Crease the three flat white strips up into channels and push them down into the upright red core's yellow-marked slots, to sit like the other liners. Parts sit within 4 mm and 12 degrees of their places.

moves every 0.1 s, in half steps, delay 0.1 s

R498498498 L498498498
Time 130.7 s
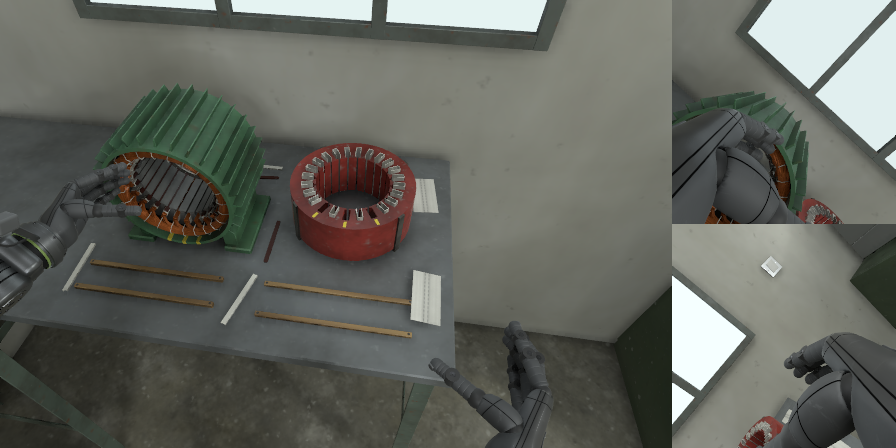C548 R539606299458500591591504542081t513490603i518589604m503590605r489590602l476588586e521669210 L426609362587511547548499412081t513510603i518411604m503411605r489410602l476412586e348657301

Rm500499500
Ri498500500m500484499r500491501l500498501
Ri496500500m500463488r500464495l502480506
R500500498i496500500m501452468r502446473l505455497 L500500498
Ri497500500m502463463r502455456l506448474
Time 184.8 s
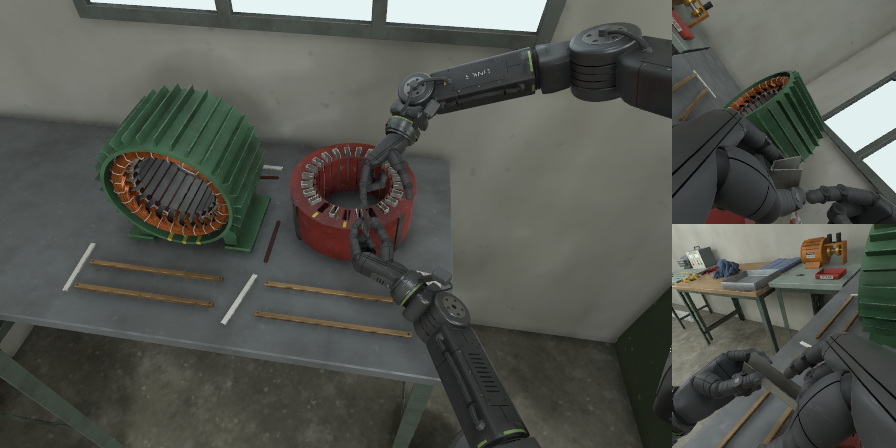C548 R524637388516562423402505483046t513499605i513579606m505536562r492534555l482533550e605584406 L515641374490476597599500510003t513471604i513448604m505464561r492466553l482467548e560641264

R521482557479520515500t500504500i500498500 L500498498m500500497r500500498l501500498
R530486570475526521500t500509500i500492500m500500498r500500498l500500498 Lt500498500r500500498l500500498
R539486582473530524500t500501500i500499500m500501500r500499500l501500500 Lm500500498
R543484587474532527500t500499500i500502500 Lm500499498r500499498l500499499
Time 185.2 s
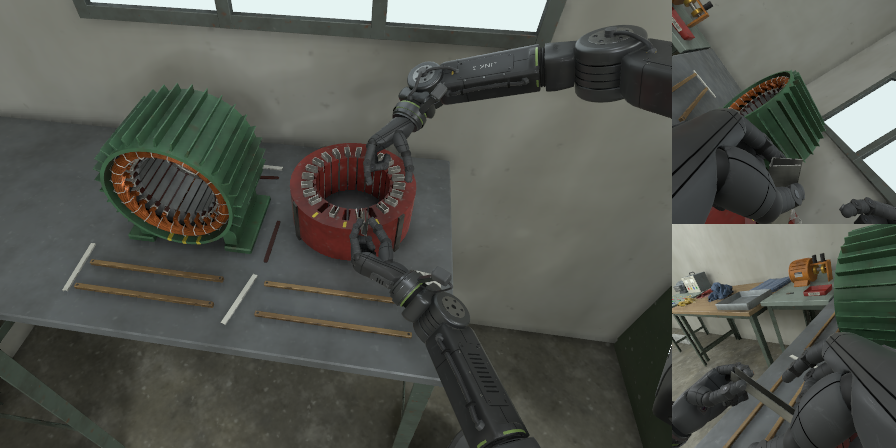C548 R527633398503553415400496494035t513507605i513572606m505536561r492534554l482533549e611587407 L515641374490476597599500510000t513469603i514450604m506463557r492466550l482467545e560641264

R543484585479532525500i500504500m500500501l500500501 Lt500497499i500503499l500499499
R542486577483530523500
R537488562487524519500
R529490548491520516500 Li500502500
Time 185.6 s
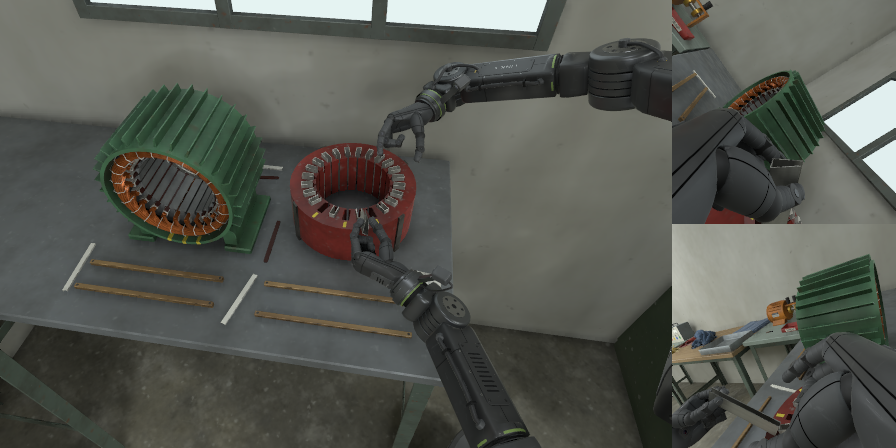C548 R532630411483542411402483510039t513504605i513575606m505537562r492533555l482533550e617590407 L515641374490476597599500510000t513469603i513451604m506463555r492465549l482466544e560641264

R520494529
R511496513498506506500 Lt500498500
Li500502499
Li500503499
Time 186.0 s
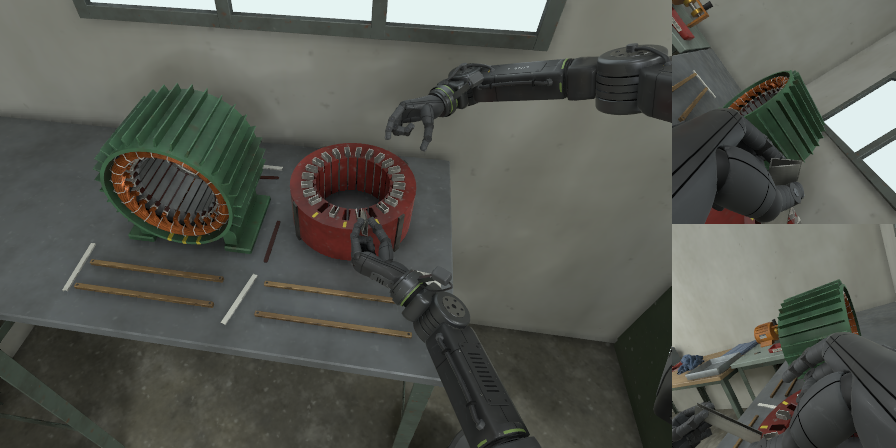C548 R535629418473537411405477520039t513504605i513575606m505537562r492533555l482533550e620592407 L515641374490476597599500510000t513468603i513451604m506463555r492465549l482466544e560641264

Lt500497499
hold
hold
hold
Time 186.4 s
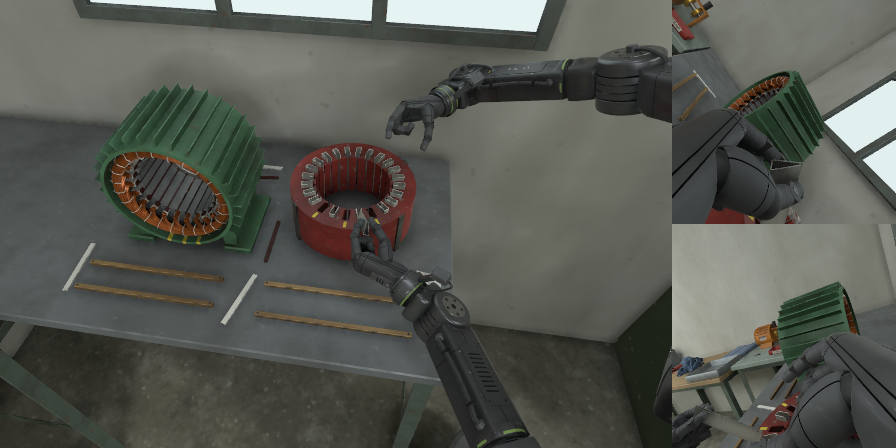C548 R535629418472537411405477520039t513504605i513575606m505537562r492533555l482533550e620592407 L515641374490476597599500510000t513467603i514452604m506463555r492465549l482466544e560641264

hold
hold
L500494494t501500500i500501500
L501488490i500499500m500500501
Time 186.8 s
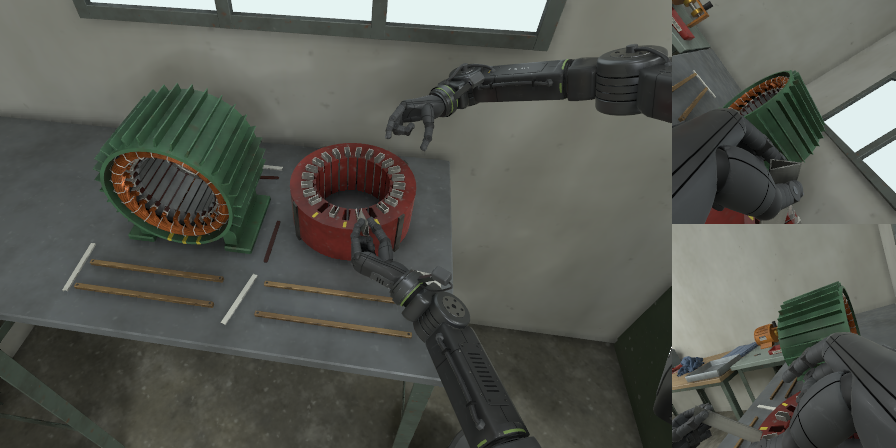C548 R535629418473537411405477520039t513504605i513575606m505537562r492533555l482533550e620592407 L515641374490476597599500510000t513467603i514453604m506463555r492465549l482466544e560641264

L501482486t501501500r500500501l500500501
L501476486m500501502
L501470488i500501500l500501501
R500498496 L500468496500502500500t500499500r500500501
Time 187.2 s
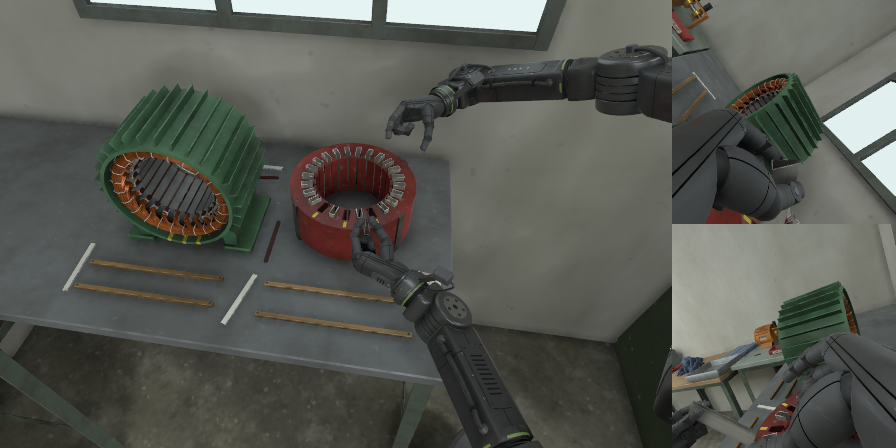C548 R535629418473537411405477520039t513504605i513575606m505537562r492533555l482533550e620592407 L515639373490476597599500510000t514468603i514451604m506463556r492465549l482466545e561642263

L495460522498508504500
L487452549497518510500t499499500e458494534
L479446581493528516500e419486553
L472448601489536519500
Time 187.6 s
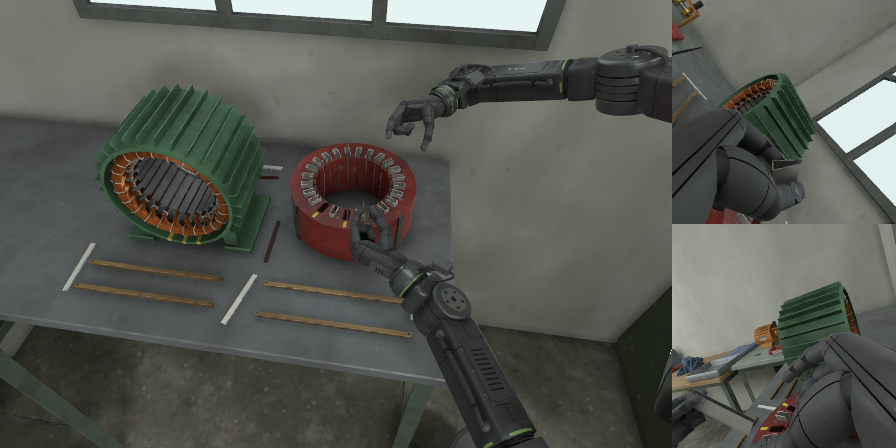C548 R536629418473537411405477520039t513504605i513575606m505537562r492533555l482533550e620592407 L514633375494477597600502506000t514468604i514451604m506464557r492465550l482466545e561641264

L470452608485538523500t500499500
L474458609481540525500
L478466603479540525500
L480472597475538525500
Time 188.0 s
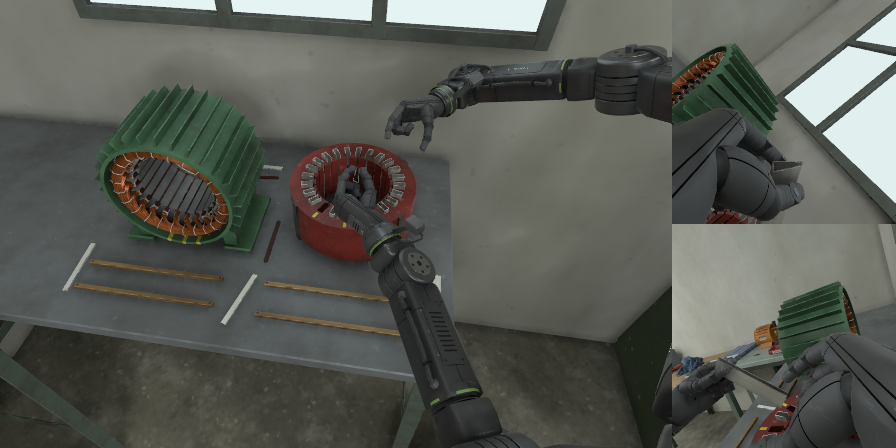C548 R535629418473537411405477520039t513504605i513575606m505537562r492533555l482533550e620592407 L511625393516484597598513486000t513468604i514451604m506464557r492465550l482466545e545637275

L481480585471536524500
L480486577467534524500
L482490565465530524500
L481494553463526524500
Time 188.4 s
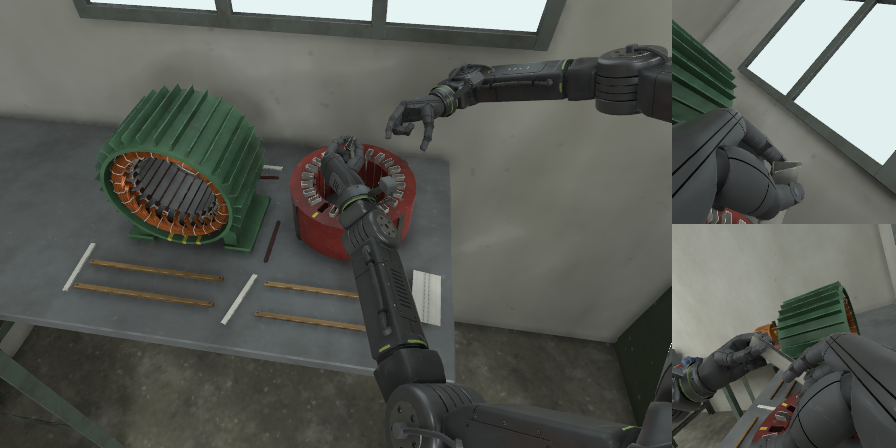C548 R535629418472537411405477520039t513504605i513575606m505537562r492533555l482533550e620592407 L509622408538501593590522463000t513468604i514451604m506464557r492465550l482466545e528625286

L482500539461522524500
L482502529459520524500e454424539
L485504517457516524500e472444532
L486504507455512523500
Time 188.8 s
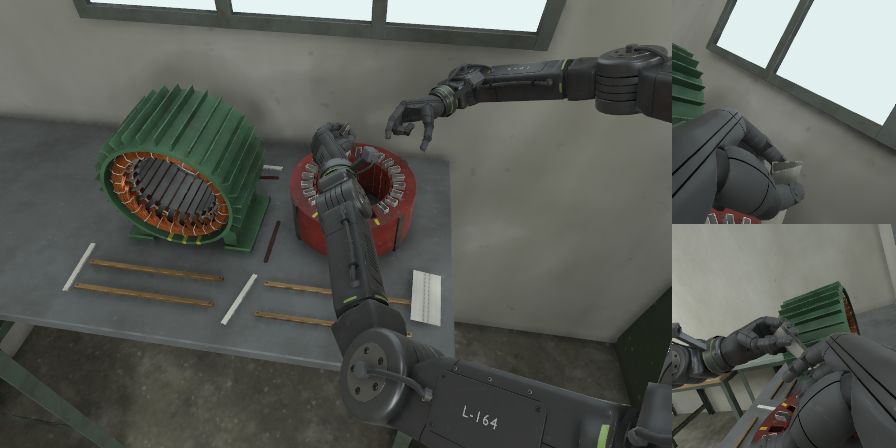C548 R535629418473537411405477520039t513504605i513575606m505537562r492533555l482533550e620592407 L506623416548526584581524446000t513468604i514451604m506464557r492465550l482466545e517612294

L486504493455508523500
L487504481453504523500
L486502469453500523500
L484502461455496521500
